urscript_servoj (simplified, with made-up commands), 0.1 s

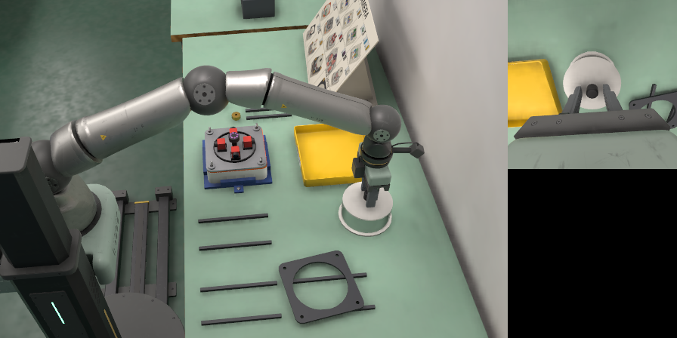R joints 78 65 -34 48 32 75 -15, 23 -702 880, 0 1 -100, -100 -2 0, 40. Torso joints 483. Base. Camera -815 -398 1912, 67 -3 -74, -8 -100 -3
servoj([1.3695, 1.1282, -0.5980, 0.8334, 0.5510, 1.3070, -0.2607])
rq_move(163)
set_torso([0.483])
set_base([0.000, 0.000, 0.0000])

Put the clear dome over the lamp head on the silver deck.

servoj([1.3699, 1.1289, -0.5979, 0.8318, 0.5507, 1.3082, -0.2601])
rq_move(255)
